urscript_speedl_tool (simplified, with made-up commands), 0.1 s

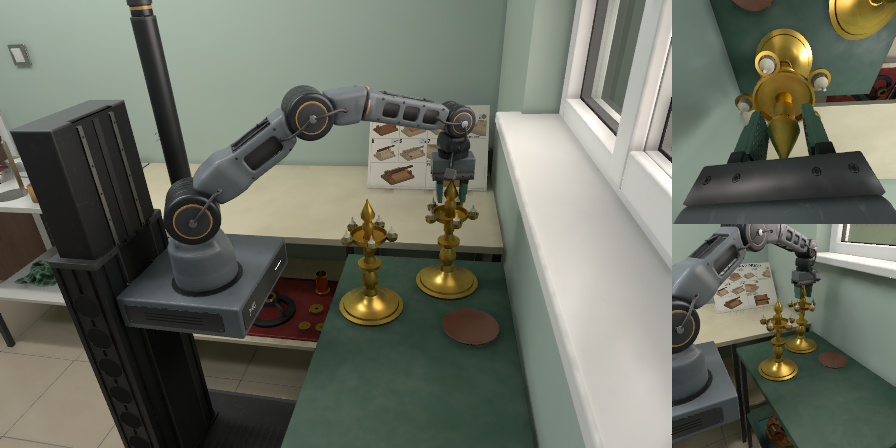R 247 499 1055, 0 100 0, -100 0 8, 43. Base. Camera 757, -3 47 88, 100 6 0

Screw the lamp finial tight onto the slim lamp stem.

speedl(in_tool([0.000, 0.000, 0.000, 0.00, 0.00, -0.99]), a=5)
rq_move(139)
set_base([0.000, 0.000, 0.00])
